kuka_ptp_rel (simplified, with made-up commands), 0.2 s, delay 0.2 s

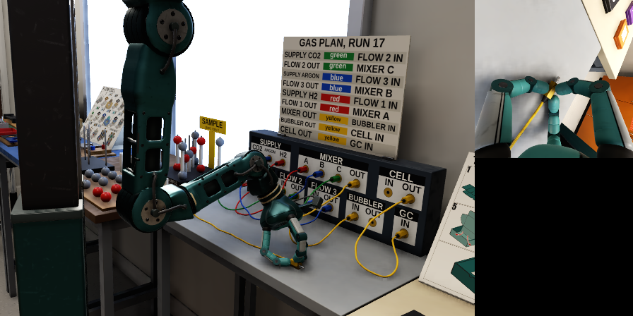R joints -18 -11 120 -20 -77 146, 372 -42 10, 9 -64 -77, -80 -50 32, 14, tips 0 -18 137, 10 6 137, -14 8 137. Torso joints 725. Base. Camera -50 -882 456, 31 93 -22, 95 -31 3

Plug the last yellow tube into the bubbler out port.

PTP_REL {A1 -0.05, A2 0.10, A3 0.76, A4 0.03, A5 -0.82, A6 -0.26}
GRIP(0.0)
SET_thumb({thumb_x 0.0, thumb_y -1.0, thumb_z 1.2})
SET_index({index_x 1.6, index_y 0.4, index_z 1.6})
SET_middle({middle_x -1.4, middle_y 0.7, middle_z 1.7})
